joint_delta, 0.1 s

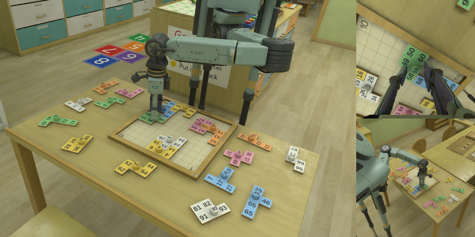R joints -40 99 89 125 81 86 -13, 588 -154 41, 0 0 -100, -95 -31 0, 40. Torso joints 551. Base. Camera 1390 178 603, -79 -24 -56, -34 94 8

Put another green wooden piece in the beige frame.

R512512485492481507470500 B500500500
